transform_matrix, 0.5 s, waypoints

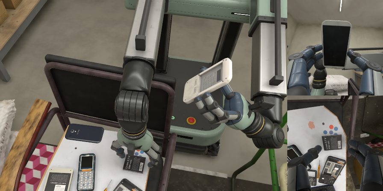R 690 -134 46, -1 3 -100, 3 100 3, 66, tips 0 -43 146, 12 41 146, -12 41 147. L 630 5 315, 3 -75 66, -100 -2 2, 58, tips 0 38 145, 12 -38 147, -12 -37 146. Camera 1014 -54 739, -61 -12 -78, -19 98 0
right matrix: -1.000 0.026 -0.011 0.690 0.025 0.999 0.027 -0.134 0.012 0.026 -1.000 0.046; gripper: 0.066; thumb: 0.000 -0.043 0.146; index: 0.012 0.041 0.146; middle: -0.012 0.041 0.147
left matrix: 0.000 -0.999 0.032 0.630 0.657 -0.024 -0.754 0.005 0.754 0.021 0.656 0.315; gripper: 0.058; thumb: 0.000 0.038 0.145; index: 0.012 -0.038 0.147; middle: -0.012 -0.037 0.146

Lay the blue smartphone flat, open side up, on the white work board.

right matrix: -0.827 0.534 -0.174 0.672 0.465 0.825 0.322 -0.145 0.316 0.185 -0.931 0.182; gripper: 0.073; thumb: 0.000 -0.046 0.146; index: 0.012 0.045 0.146; middle: -0.012 0.045 0.147
left matrix: 0.000 -0.999 0.032 0.629 0.656 -0.024 -0.754 0.005 0.754 0.021 0.656 0.315; gripper: 0.043; thumb: 0.000 0.018 0.141; index: 0.012 -0.022 0.145; middle: -0.012 -0.021 0.143
